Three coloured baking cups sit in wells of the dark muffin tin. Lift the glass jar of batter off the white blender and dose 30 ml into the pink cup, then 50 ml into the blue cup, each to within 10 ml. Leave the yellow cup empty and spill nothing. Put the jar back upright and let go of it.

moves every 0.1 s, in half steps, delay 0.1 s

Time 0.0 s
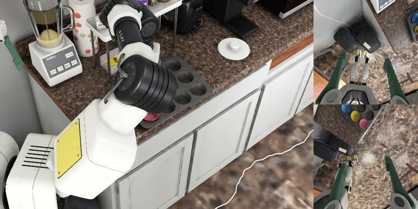C550 R496766488500600500599500489124e499681413 L383771516500600500599500489124e318692482

hold
R498502501503500501500
R496508501505500502500
R495516504510498503500
R490524506517498504500
R485532510525498507500
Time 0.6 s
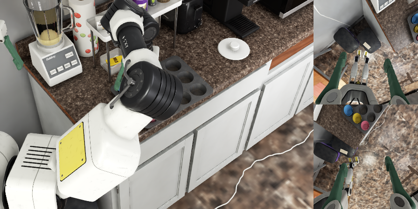C550 R495769489498600508599503490124e505685409 L383771516500600500599500489124e318692482

R481538512531496507500
R476542516533496508500
R473542519534496510500
R472540522536496509500
R469538525535496507500
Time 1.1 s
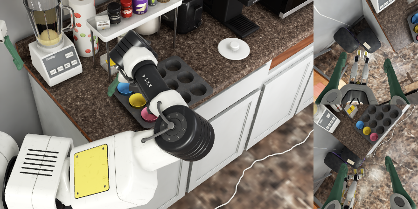C550 R488781494490592538599513496124e524707395 L383771516500600500599500489124e318692482

R467536526535496507500
R465536527535496507500
R463534532535496507500
R462534534535496506500
R457532539536494505500
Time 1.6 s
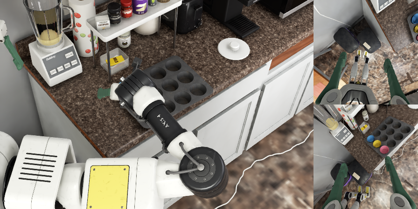C550 R478790502482573566598519505124e535737392 L383771516500600500599500489124e318692482

R454532542536494505500
R450530548536496505500
R448530553536496503500e496608512
R445528556535496501500e485626521
R439526563533496502500e477636529
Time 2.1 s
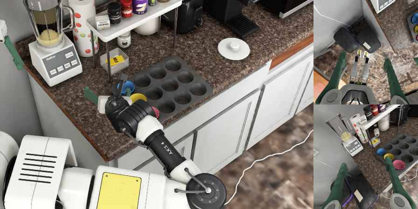C550 R466798514476550584597519516124e536765395 L383771516500600500599500489124e318692482

R439526568531494503500e464632529
R438528572530494501500e452630532
R439528574530494499500e441628534
R442526570525494499500e428624535
R444524570523496499500e419614534
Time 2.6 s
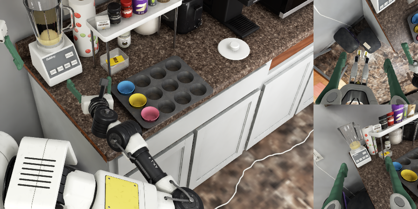C550 R448806533471525592596514526124e525802405 L383771516500600500599500489124e318692482

R443524572523494497500e415600540
R442526577521494498500e415584547
R441528579518494497500
R441528579516494496500
R441528579514494497500
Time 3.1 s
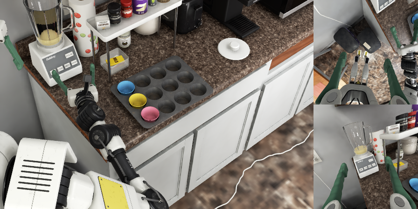C550 R431812554466508594594507533124e502827418 L383771516500600500599500489124e318692482

R446526575512494497500
R455522565509494496500
R465520553507496497500
R480514536506498498500
R490510519
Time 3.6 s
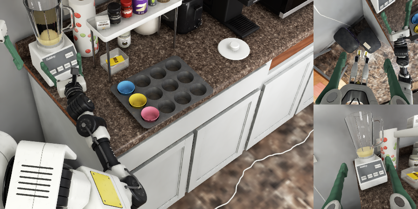C550 R418818572461500592592501539124e485833434 L383771516500600500599500489124e318692482

R497502508
R501500502
hold
R503502501
R501502502500498500500
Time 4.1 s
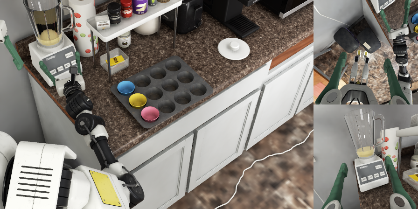C550 R417819574461500592592500539124e483833436 L383771516500600500599500489124e318692482

R497500510
R492500523
R480500542
R474498560
R470498566
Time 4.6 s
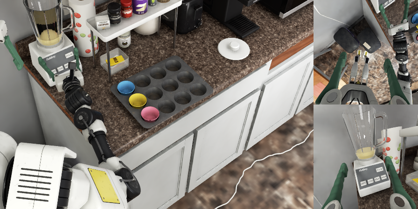C550 R414819581460500592592500540124e480832440 L383771516500600500599500489124e318692482

R468498566
R471500568
R473500567e458472558
R475500562e463470553
R478500554
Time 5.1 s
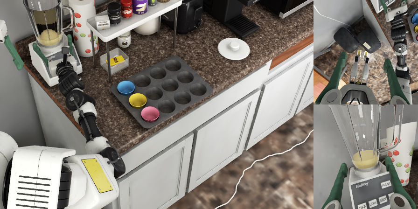C550 R405819601460500592592500540124e466825459 L383771516500600500599500489124e318692482

R484500541
R488498529
R493500516
hold
R500502500
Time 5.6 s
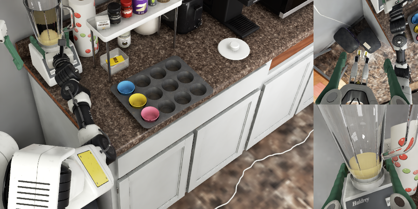C550 R402819608460500592592500540124e461821465 L383771516500600500599500489124e318692482

R500500500
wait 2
R500500500500500500460
R500500500500500500460
R500500500500500500460
R500500500500500500460
R500500500500500500460
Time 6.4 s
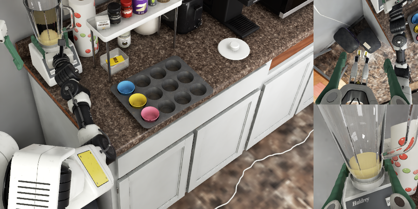C550 R402819608460500592592500540108e460821465 L383771516500600500599500489124e318693482

R500500500500500500490
R500500500500502500490
R500500500500502500490
R500498500
R500496500
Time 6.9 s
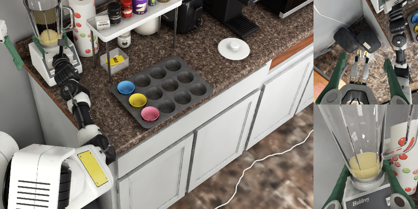C550 R402819608461500592592500539101e460821465 L383771516500600500599500489124e318693482

R500492500
R500480500
R500466500
R500454500
R499458498
R499468498
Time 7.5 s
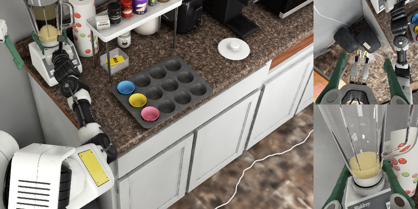C550 R402813609461501592592501539101e461820466 L383771516500600500599500489124e318692482

R499478498
hold
hold
hold
hold
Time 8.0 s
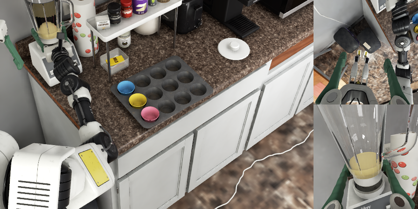C550 R403811609461500592592500539101e462819466 L383771516500600500599500489124e318693482

hold
hold
R499494496
R499492496
hold
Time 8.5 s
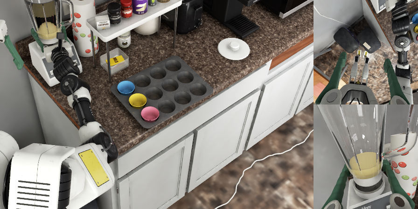C550 R402811608461500592592501539101e462819466 L383771516500600500599500489124e318692482

hold
hold
R501494493
R504494483
R514496464
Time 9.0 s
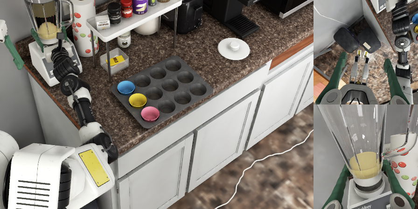C550 R403811607461500592592501539101e463820465 L383771516500600500599500489124e318693482

R523494444
R535494426
R543492414e567526435
R551494413
R554496414502500499500
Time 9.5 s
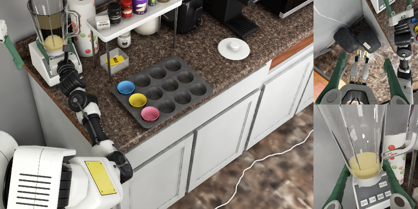C550 R413810587461500592592500539101e478828449 L383771516500600500599500489124e318692482

R560496418502502499500
R566494422502506499500
R572494426500506500500
R576496431500508500500e563492425
R580494436502508499500
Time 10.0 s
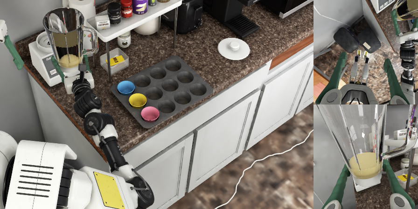C550 R432810566466500594594500534101e495830427 L383771516500600500599500489124e318693482

R584496441501508497500
R589496447501508497500
R593500452501508493500
R596504460503510486500
R598508465506510478500
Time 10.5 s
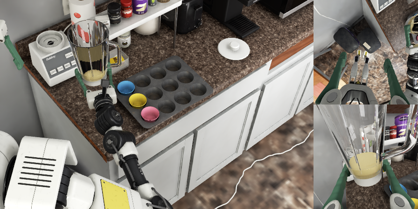C550 R457811551474500597596494526101e510822408 L383771516500600500599500489124e318693482

R600514469508508471500e548450447
R604520474506510467500e544448454
R606524479506510467500e535456463
R605530484506510467500e528462467
R606528486506510465500
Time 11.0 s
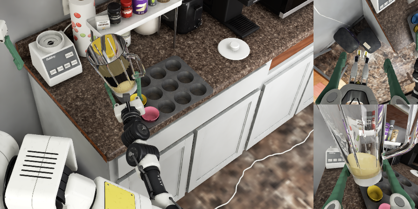C550 R484819545481499598592464518101e520810395 L383771516500600500599500489124e318693482

R608526485506512465500
R606526486504512466500
R604528486504510466500
R606526486504510466500
R605528484503512469500
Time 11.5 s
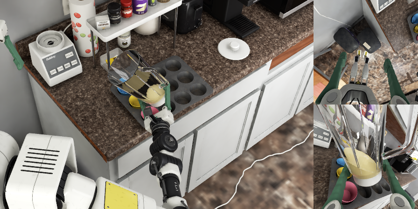C550 R513828541488500599574434508101e524803391 L383771516500600500599500489124e318693482

R604526485503512469500
R602526485503510469500
R598526487502510471500e504494509
R592526487500510474500
R577526489500510478500
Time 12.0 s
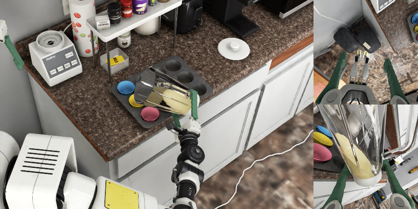C550 R541836537496499600550413501101e525802392 L383771516500600500599500489124e318692482

R563522490500510483500
R542518492499508486500
R526512494500504489500
R514510497500502494500
R506504500499502498500
